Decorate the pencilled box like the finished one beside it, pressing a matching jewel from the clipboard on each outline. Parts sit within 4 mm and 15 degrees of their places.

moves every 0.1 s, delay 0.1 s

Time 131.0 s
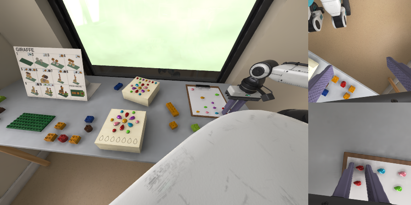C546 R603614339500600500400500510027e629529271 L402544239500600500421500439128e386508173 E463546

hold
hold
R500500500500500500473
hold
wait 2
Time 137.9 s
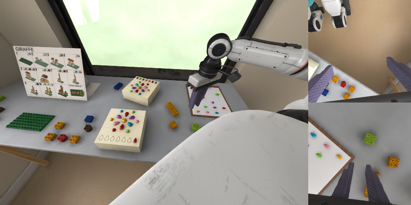C546 R552593336499600499410499457028e619532302 L402543239500600500421500439128e386507173 E463546

R548518530501526500500
R542520526500524500500e505498489
R531519519500520499500e502500496
R517516512501514499500e502500497
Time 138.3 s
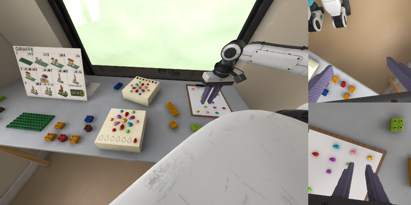C546 R573601349499600499400499496028e623530293 L402543239500600500421500439128e386508173 E463546

R508511505501507499500
hold
hold
R499500500500500500500
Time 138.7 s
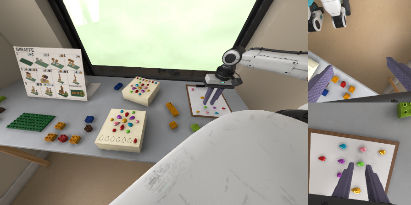C546 R578607352500600500400500509028e623530293 L402544239500600500421500439128e386508173 E463546

R499500500
R499505500
R499513500
R500517500
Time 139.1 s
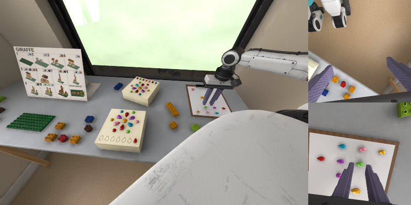C546 R578608352500600500400500510028e623530293 L402544239500600500421500439128e386508173 E463546

R500515500
R500511500
R500505500
hold
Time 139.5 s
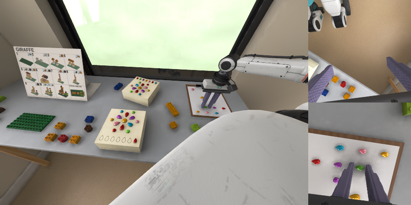C546 R578614352500600500400500509028e622530295 L402544239500600500421500439128e386508173 E463546

hold
R500500500500500500472
hold
hold
hold
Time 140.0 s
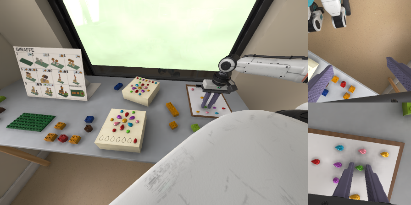C546 R578614352500600500400500509019e622530295 L402544239500600500421500439128e386508173 E463546

hold
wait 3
R500493500
R498484499
R489472493500496500500
